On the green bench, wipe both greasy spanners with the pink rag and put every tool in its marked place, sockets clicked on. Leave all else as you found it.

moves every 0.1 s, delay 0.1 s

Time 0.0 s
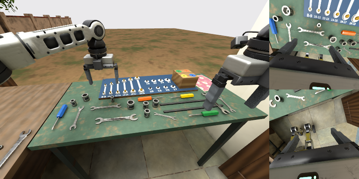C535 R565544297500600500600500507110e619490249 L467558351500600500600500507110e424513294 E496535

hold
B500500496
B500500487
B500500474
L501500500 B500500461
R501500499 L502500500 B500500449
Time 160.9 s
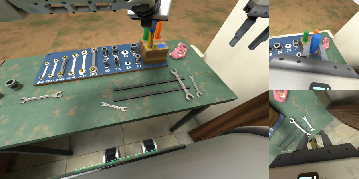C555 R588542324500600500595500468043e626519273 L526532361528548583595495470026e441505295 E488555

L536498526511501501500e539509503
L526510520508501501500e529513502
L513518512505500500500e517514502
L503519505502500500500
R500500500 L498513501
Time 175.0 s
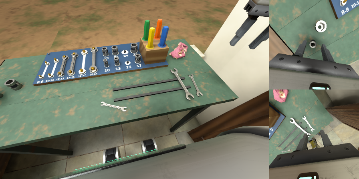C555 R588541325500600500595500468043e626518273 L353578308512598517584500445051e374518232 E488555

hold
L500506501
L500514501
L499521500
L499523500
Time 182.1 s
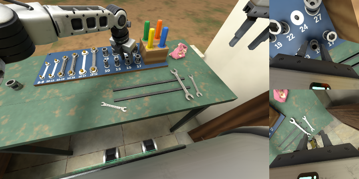C555 R588542325500600500595500468043e626518272 L493584360512598517584500445042e440518297 E488555

L501491500
L500482498500501501496
L496479488500507502500e489482497
L494481477499513503495
L492489470499516503500
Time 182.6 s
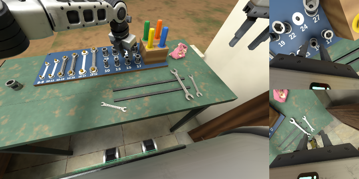C555 R588542325500600500595500468043e626518272 L492577357511598517580501440033e436512296 E488555

L492497468499517504497
L491500467499518504500
L492500467498518504497e482491493
L492500467498518504500
L492500468498518504500
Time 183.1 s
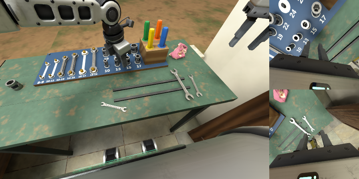C555 R588542325500600500595500468043e626518272 L488575340508599512556505417027e424507292 E488555

L491501467498518503500
L491501467498518503495
L491500467499518503500
L492500468499518503500e487493492
L492500468498518503500
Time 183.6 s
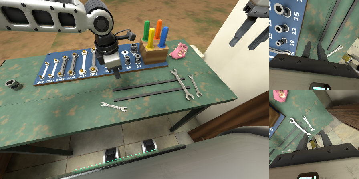C555 R588542325500600500595500468043e626518272 L483575322506600507525506403022e416504288 E488555

L491500467497518503500
L491500467497519503500
L491500467498519503497
L492501468498518503500
L492503470498516502500e493497494
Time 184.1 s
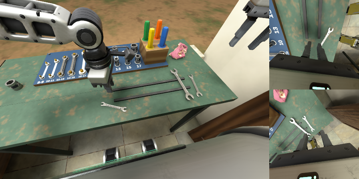C555 R588542325500600500595500468043e626518272 L479575304502600502490503401019e409503284 E488555

L494509479498511501500
L497514489499506501500
L499511496
hold
hold
